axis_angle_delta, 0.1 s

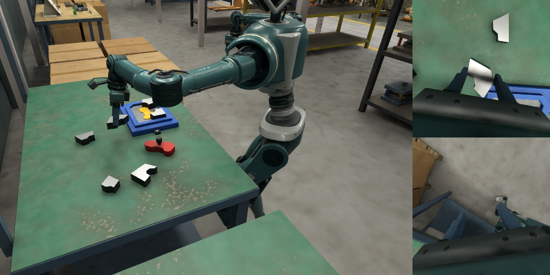R 322 -429 139, 0 -1 -100, -99 -16 0, 70. L 499 403 103, 12 15 -98, 67 -75 -3, 59. Base. Camera -203 1137 632, 34 -77 -54, -91 -41 1

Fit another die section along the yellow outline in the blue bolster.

right position: 0.0 0.0 0.0; rotation: 0.99 -0.12 -0.01 0.1
left position: 2.3 -6.2 0.2; rotation: -0.06 -0.04 1.00 7.0; gripper: 4.9
base: 0.0 0.0 0.0
